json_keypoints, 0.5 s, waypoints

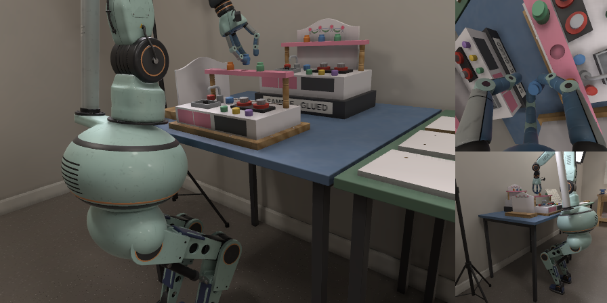R 327 -60 978, 23 -36 -91, -47 77 -42, 28, tips 0 -26 146, 18 11 148, -17 9 148. Base. Camera -538 -884 1060, 63 70 -32, 72 -69 -7
{"arm": {"points": [300.1, -17.0, 1086.5, 338.5, -78.4, 987.8, 315.7, -41.1, 967.5], "thumb": [0.0, -26.1, 146.5], "index": [18.1, 10.8, 148.2], "middle": [-17.0, 8.9, 147.8]}, "base": [0.0, 0.0, 0.000]}

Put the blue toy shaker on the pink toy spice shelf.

{"arm": {"points": [253.6, -52.3, 1082.5, 281.9, -115.9, 983.3, 270.0, -88.4, 968.0], "thumb": [0.0, -25.6, 146.6], "index": [9.6, 10.0, 145.3], "middle": [-8.1, 7.9, 144.8]}, "base": [-0.5, -0.1, 0.000]}
